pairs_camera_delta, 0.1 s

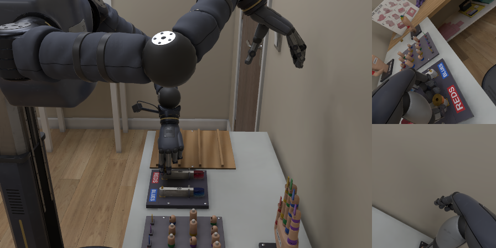R 212 -155 918, -1 89 45, 100 3 -5, 96, tips 15 -12 123, 21 106 124, 4 106 125, -13 107 122, -28 104 102. L -64 137 1179, -1 89 45, -5 -45 89, 23, tips 23 -27 123, 25 -67 125, 5 -65 124, -10 -41 56, -22 -42 51. Camera 699, 0 -89 -45

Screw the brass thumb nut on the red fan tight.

R: position x=+0 y=+0 z=+0 rotation rx=+0.0 ry=+0.1 rz=+0.0 | L: position x=-1 y=+0 z=+0 rotation rx=+0.0 ry=-0.1 rz=+0.0 grip=+7 thumb thumb_x=-7 thumb_y=+3 thumb_z=+1 index index_x=-1 index_y=-4 index_z=+0 middle middle_x=+1 middle_y=-4 middle_z=+1 ring ring_x=+0 ring_y=+1 ring_z=+7 little little_x=+0 little_y=+2 little_z=+4
